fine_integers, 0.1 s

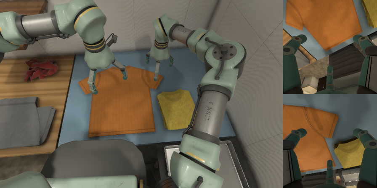R 606 -249 139, 0 0 -100, -69 -72 0, 124, tips 0 -70 147, 61 35 147, -61 35 147. L 445 -23 279, 0 0 -100, 0 -100 0, 124, tips 0 70 147, 61 -35 147, -61 -35 147. Base. Camera 93 -147 729, 52 -1 -86, -3 -100 0
60567,-24931,13930,29113,-11767,-18,12405,0,-7029,14689,6057,3488,14705,-6057,3488,14705,44504,-2321,27885,-31384,-4,30,12390,0,6993,14684,6058,-3500,14690,-6057,-3499,14691,0,0,0

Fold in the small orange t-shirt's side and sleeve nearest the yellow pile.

60931,-25076,13556,29113,-11749,-8,10850,0,-6479,14685,5106,2988,14702,-5105,2988,14702,43430,-4114,26708,-31402,-8,19,10784,0,6457,14687,5113,-2905,14692,-5113,-2904,14693,-5,-7,-3
